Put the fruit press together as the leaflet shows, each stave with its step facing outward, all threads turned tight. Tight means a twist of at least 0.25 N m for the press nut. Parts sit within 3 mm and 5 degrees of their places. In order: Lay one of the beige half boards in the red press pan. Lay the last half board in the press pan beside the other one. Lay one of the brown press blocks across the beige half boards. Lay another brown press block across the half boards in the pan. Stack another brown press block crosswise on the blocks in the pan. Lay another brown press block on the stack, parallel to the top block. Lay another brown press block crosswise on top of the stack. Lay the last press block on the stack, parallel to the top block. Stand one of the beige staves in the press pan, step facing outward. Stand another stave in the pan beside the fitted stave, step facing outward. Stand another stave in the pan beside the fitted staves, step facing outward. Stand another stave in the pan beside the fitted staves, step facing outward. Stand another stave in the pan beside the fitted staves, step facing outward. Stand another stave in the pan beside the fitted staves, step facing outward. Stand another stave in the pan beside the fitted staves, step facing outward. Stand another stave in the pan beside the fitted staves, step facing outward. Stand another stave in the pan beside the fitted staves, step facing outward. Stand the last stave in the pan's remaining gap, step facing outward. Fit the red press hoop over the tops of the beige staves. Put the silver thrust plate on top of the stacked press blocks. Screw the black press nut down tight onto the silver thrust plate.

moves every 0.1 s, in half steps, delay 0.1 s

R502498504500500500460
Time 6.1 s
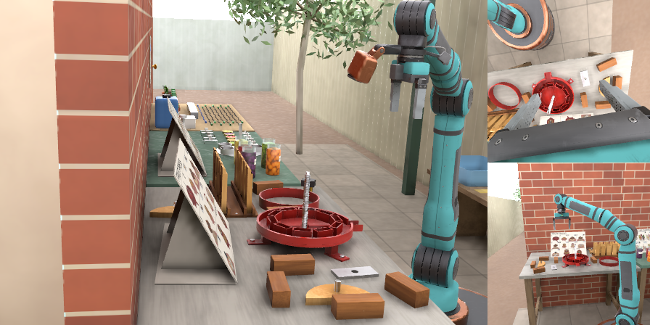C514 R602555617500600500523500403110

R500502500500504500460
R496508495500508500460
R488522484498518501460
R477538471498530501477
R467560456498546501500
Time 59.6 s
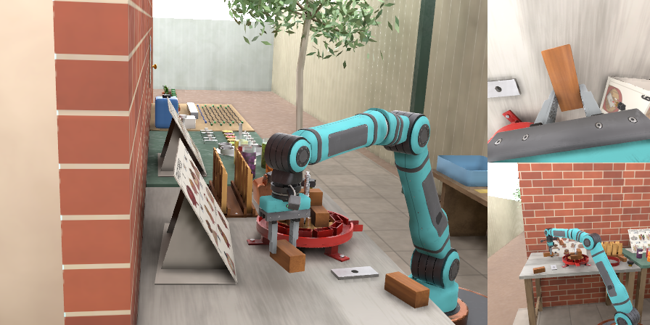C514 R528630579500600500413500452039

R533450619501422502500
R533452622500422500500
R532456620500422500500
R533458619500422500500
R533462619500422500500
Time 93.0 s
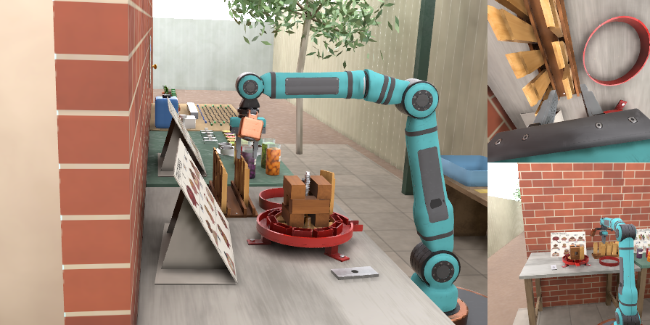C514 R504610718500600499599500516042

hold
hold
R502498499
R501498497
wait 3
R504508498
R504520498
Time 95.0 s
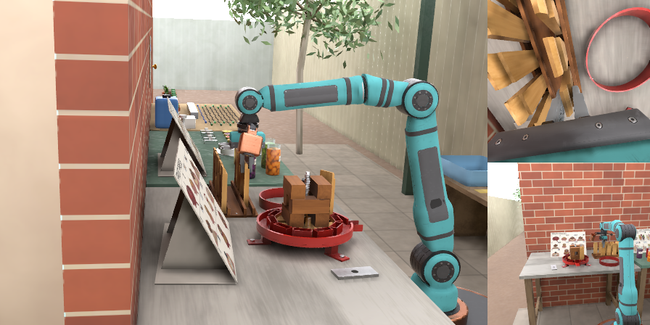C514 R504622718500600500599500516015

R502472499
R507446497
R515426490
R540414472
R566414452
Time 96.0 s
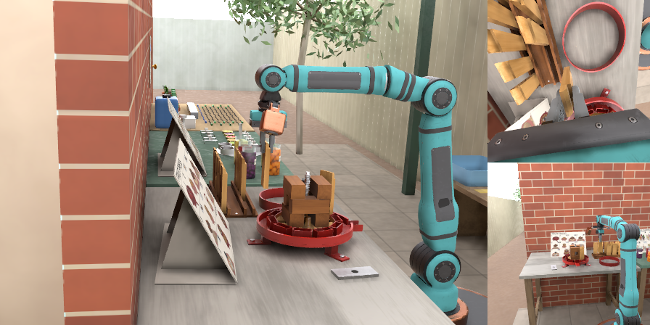C514 R522602704500600500599500516015

R627484409
R626488408
R626492408
R625494406
R625498404
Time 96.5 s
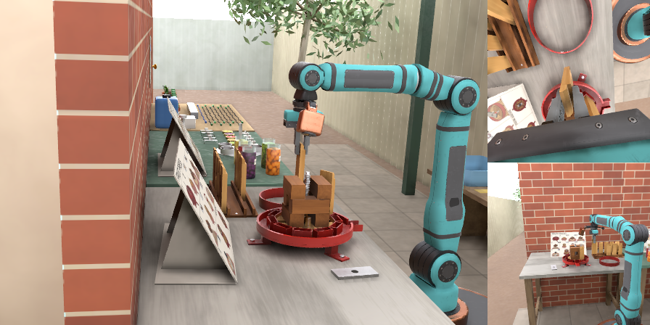C514 R550598684500600500599500516015

R621498401
R617502397499500498500
R606504393
R591508389
R556512395
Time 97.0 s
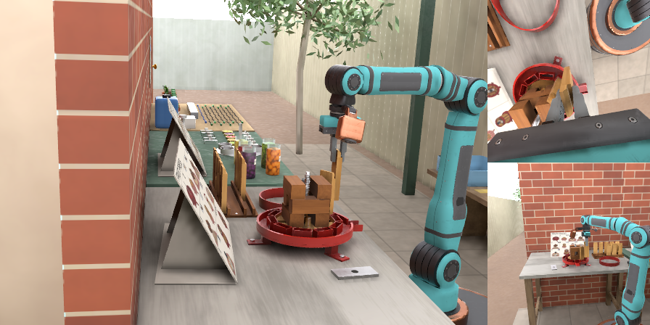C514 R574599664500600501599500516015

R521518405
R478520426
R446522444
R441516466
R451512482
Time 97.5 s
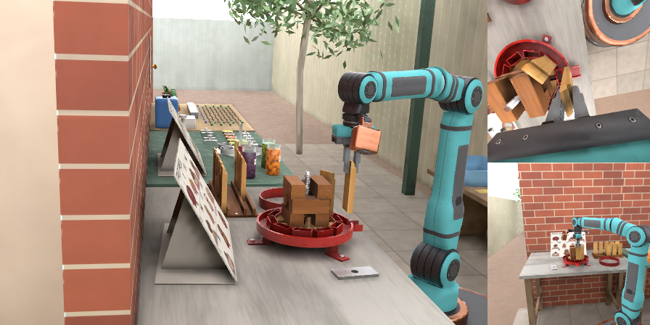C514 R574603647501600500599499516015

R472504493
hold
R496500502
hold
hold
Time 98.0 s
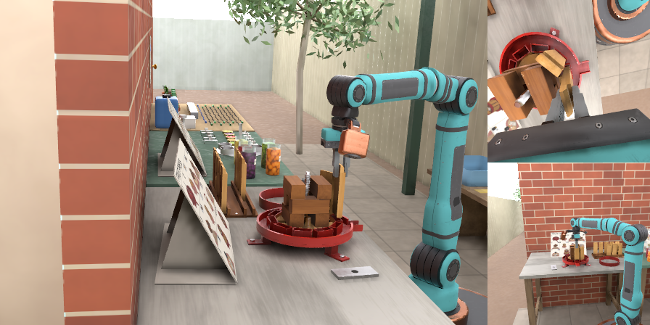C514 R569604645500600500599500516015

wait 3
R502496504
hold
hold
R502498504
R503500501
R503504501
R503508501
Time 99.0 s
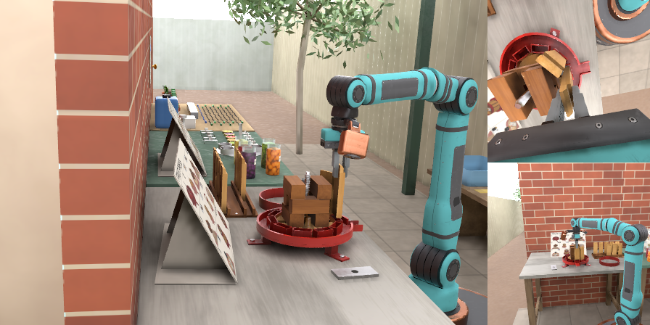C514 R569605645500600500599500516015

R501510502
R501512502
R501512502
R504512503
R504512503
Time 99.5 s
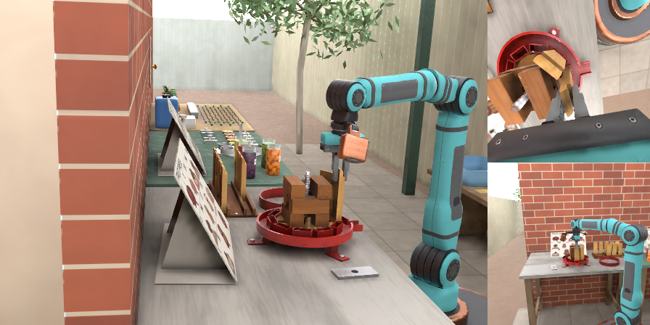C514 R569607645500600500599499516015

R504512503
R501512502
R501512502
R501512502
R501512502
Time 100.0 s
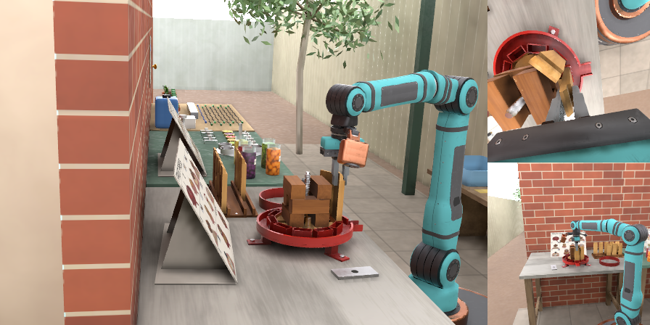C514 R569611645500600500599500516015

R501512502
R501510502
hold
hold
hold
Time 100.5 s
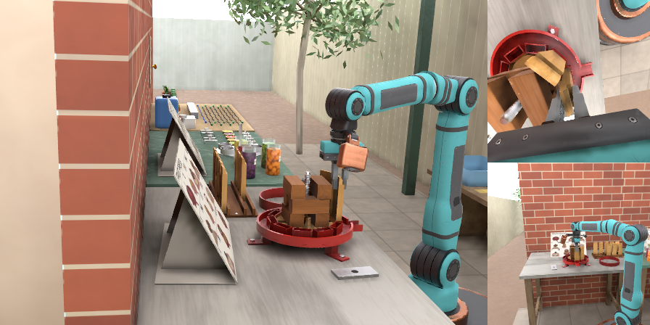C514 R569613645501600500599499516015

R504500503500500500513
hold
hold
hold
R501492502
R501482502
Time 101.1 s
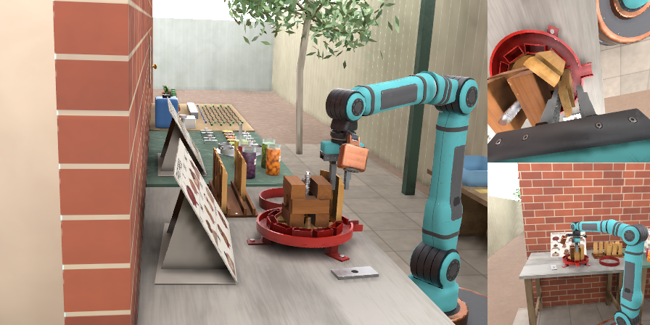C514 R569613645501600500599499516028

R501464502
R501440502
R498412505
R489390510
R475380521500500500514
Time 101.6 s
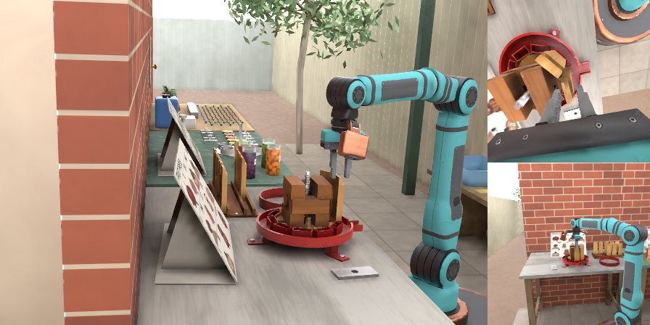C514 R568600646500600500599500516028

R451390537
R429410555
R405436570
R390460580
R382482586
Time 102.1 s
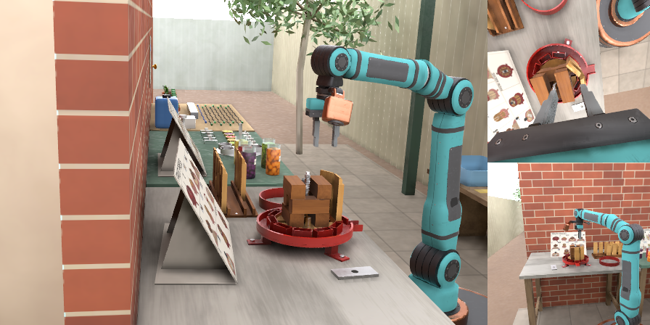C514 R553583656501600500599499516042

R381498589
R379512590
R381522589
R381528589
R381532589
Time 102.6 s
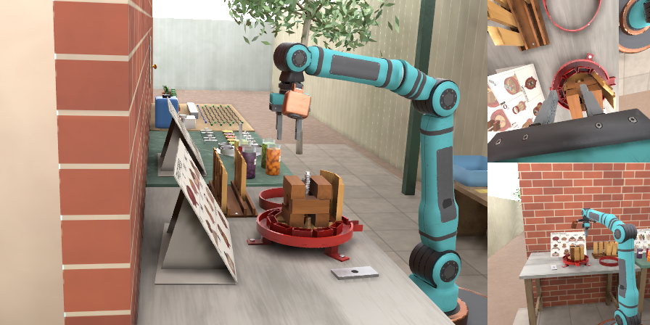C514 R531585671501600500599499516042

R383536588
R382540586
R384544585
R384550583
R390556580
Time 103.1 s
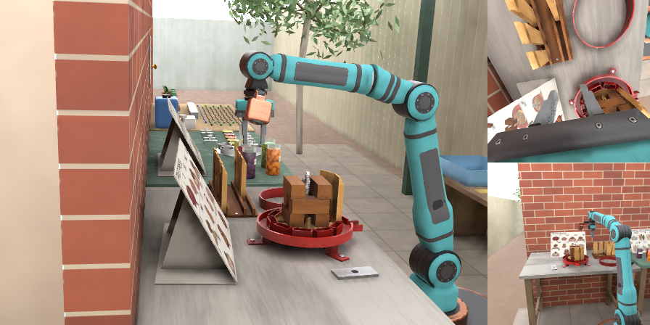C514 R504594690501600500599499516042

R398564574
R417570562
R438568546
R465554528
R483538515
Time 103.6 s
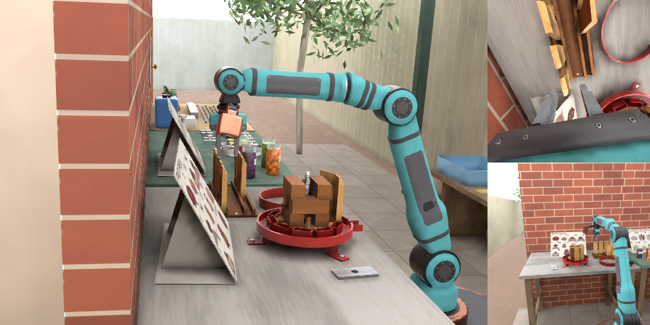C514 R487607701501600500599499516042

R496520506
hold
R502500499499500503500
hold
hold
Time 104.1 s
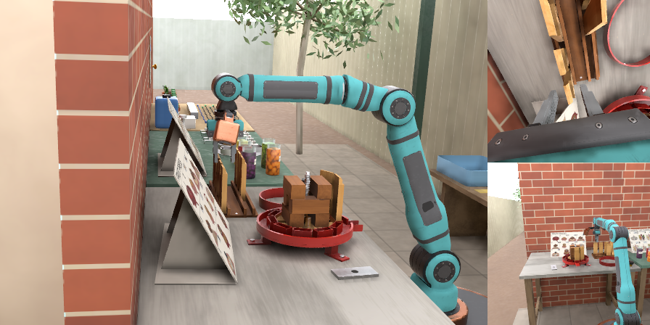C514 R486610702500600500599500516042

R502508499
R502522499
R502542499
R502554499
R502554499
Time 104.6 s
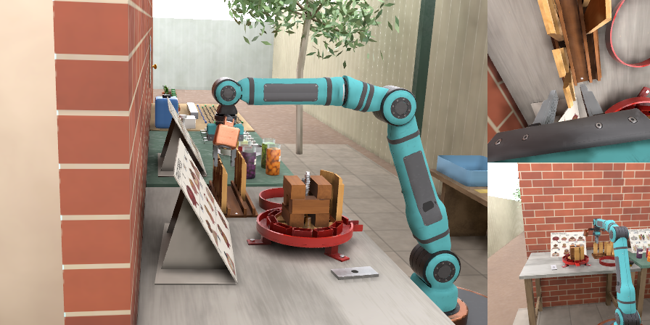C514 R486616702500600500599500516042

R503544501
R503524501
R503510501500500500460
R502500499500500500460
R502498499500500500461
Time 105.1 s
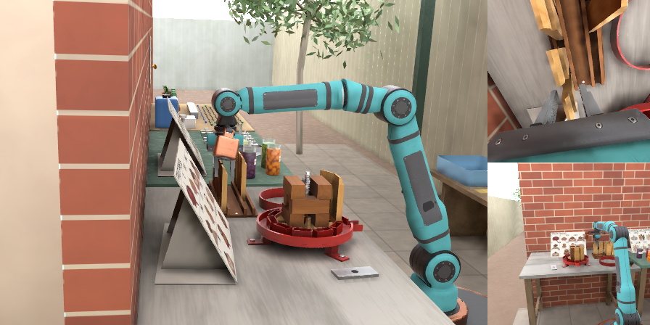C514 R487622702500600500599500516028

hold
R502496499
R502486499
R502470499
R509440496500502500500
R518412487500504500500
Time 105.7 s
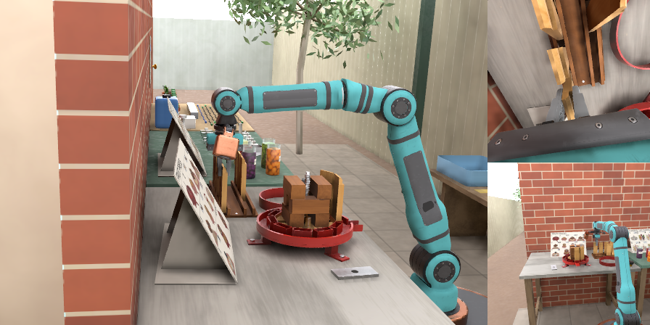C514 R486619701500600500599500516015

R540392467500508500500
R563384447500512500500
R581388429500516500500
R594396419500518500500
R600404414500518500500
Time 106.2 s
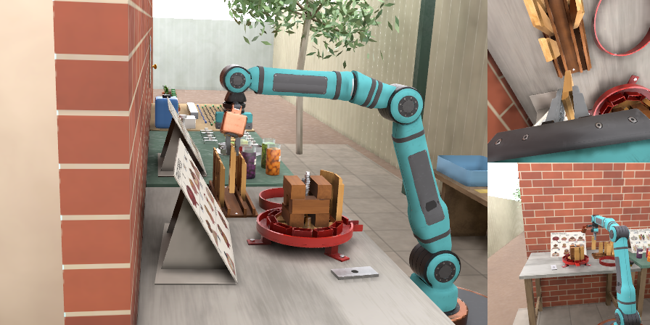C514 R497598693500600500600500508015

R603412410500520500500
R607416408499520498500
R610420407499520498500
R609424405499520498500
R611426404498520501500
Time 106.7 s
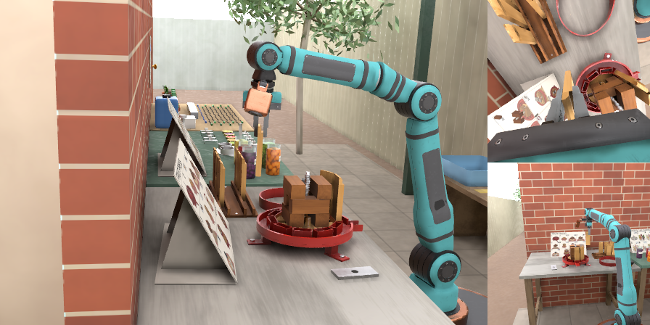C514 R518581674500600500600500494015

R611430404498522501500
R613434403497522499500
R615438402499522498500
R617446401499522498500
R620456399499524498500
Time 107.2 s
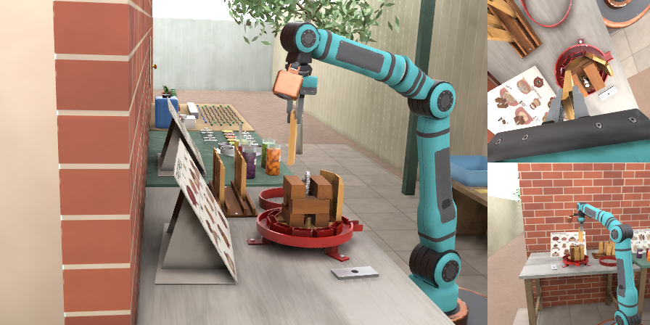C514 R541568654500600500598500479015

R620470399497524499500
R614498405497524499500
R605528414499524498500
R586568434499522498500
R563602456499518498500
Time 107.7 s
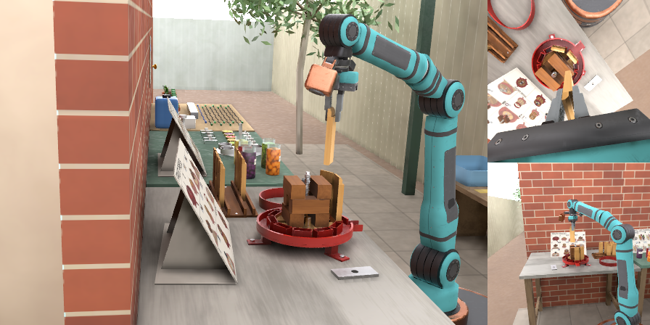C514 R564566635500600500593500462015

R535632481498514501500
R514644497498510501500
R499640512
R491624518
R490594520500502500500
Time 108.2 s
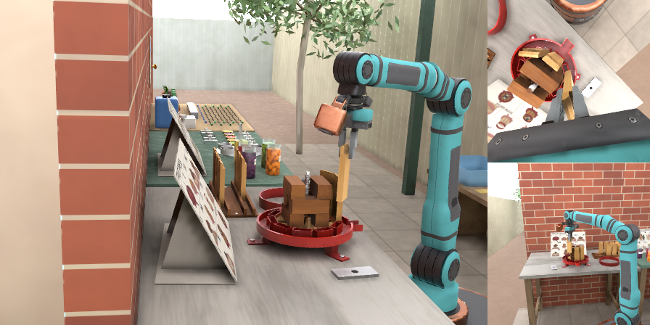C514 R570593632501600500589500455015

R492564515
R496534511
hold
hold
hold
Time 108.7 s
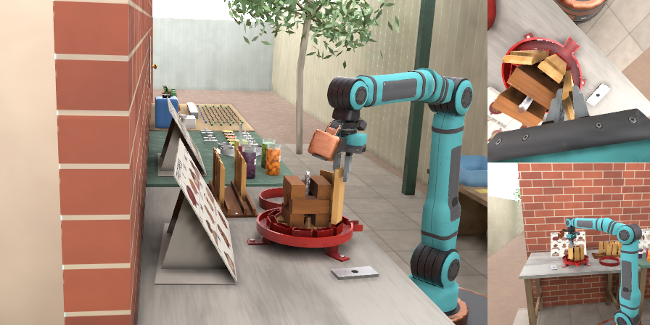C514 R568604634501600500589500454015

R501496502
hold
R501498502
hold
R501504502
R503506501
R503510501
R504510503
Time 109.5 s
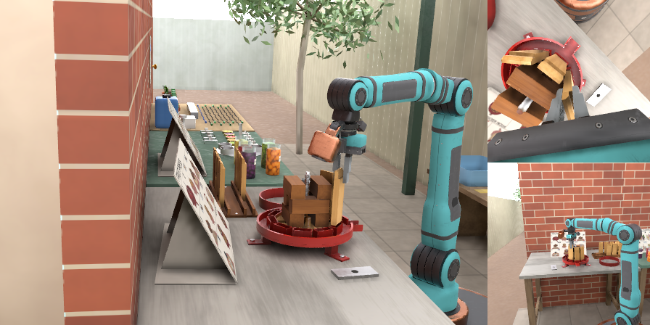C514 R568605634501600500589500454015

R502512504
R502512504
R501512502
R501512502
R501512502
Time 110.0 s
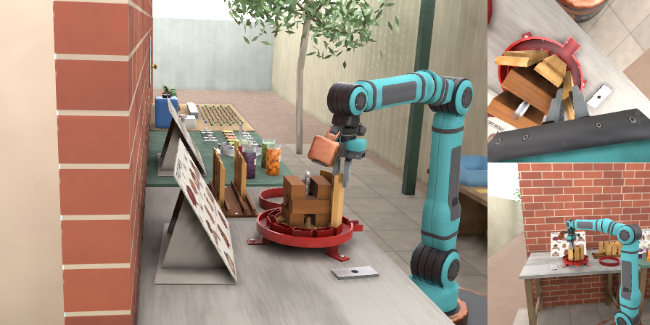C514 R568608634501600500589500454015

R502512504
R502512504498500501500
R502512504
R503512501
R503510501
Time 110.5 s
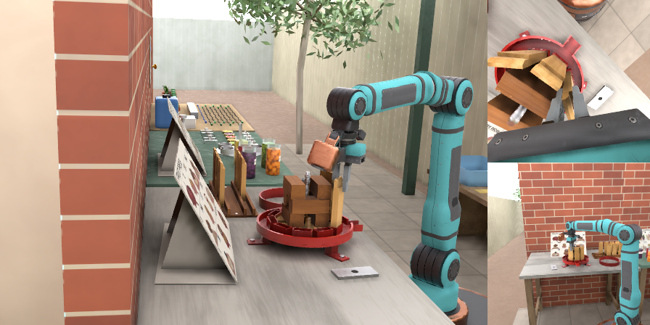C514 R568611634500600500589500454015

R501506502
hold
hold
R503500501
R503500501500500500510
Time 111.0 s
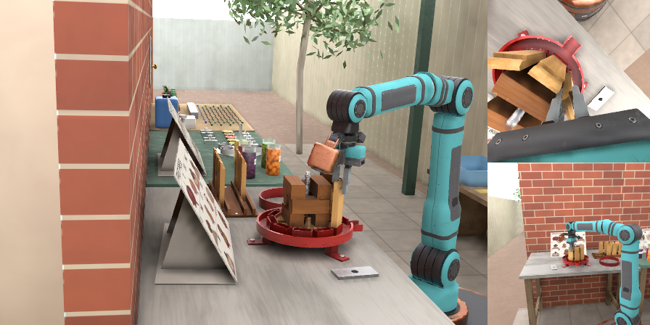C514 R568613634501600499589499454015

R503500501500500500506
hold
hold
hold
R502486504
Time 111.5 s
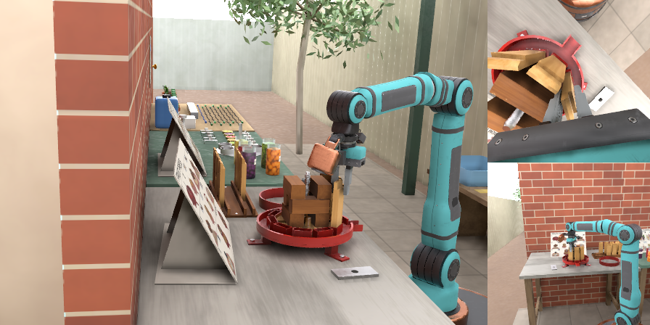C514 R568613634501600500589499454021

R502472504
R504446503
R502424504
R492414511
R477416522500498500521
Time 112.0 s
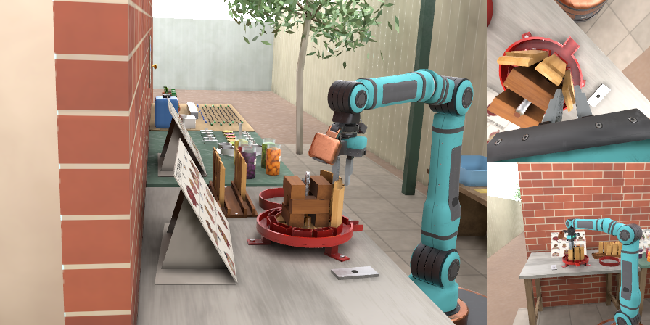C514 R568603634500600500589499454021

R453434545
R428450566500496500500
R409472587500494500500
R396488597500494500500
R392502603501494502500
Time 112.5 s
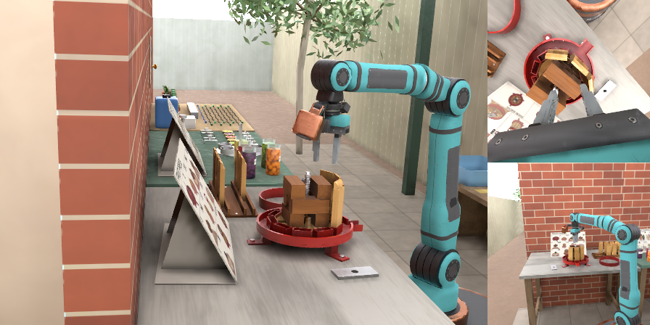C514 R556593645501600499590499457042

R391510606501492502500
R395516609501490502500
R402520614503486501500
R409522620503482501500
R416524625501480502500
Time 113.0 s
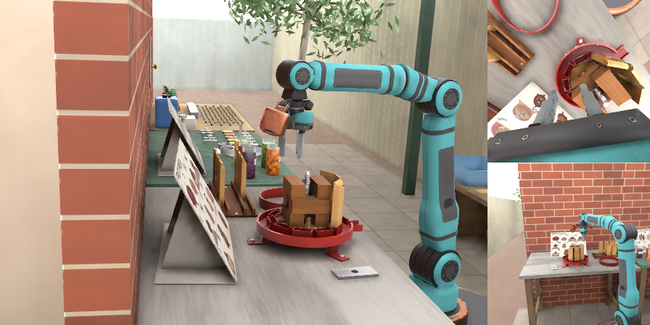C514 R532597668501600499593499464042

R422524629501478502500
R429524632501474502500
R435526636501472502500
R438528637501470502500
R443528639503470501500
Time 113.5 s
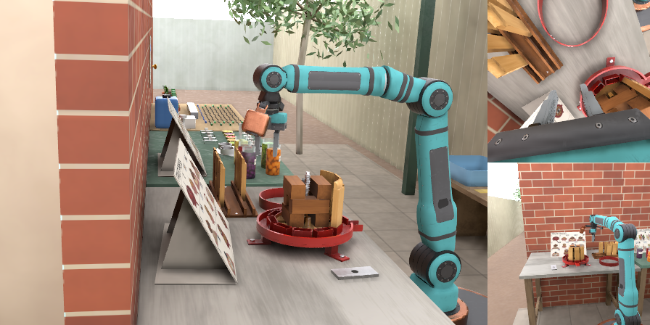C514 R518602692500600499598499480042

R446526640503468501500
R451526642503466501500
R454526640501466502500
R462524627501468502500
R468520609501472502500
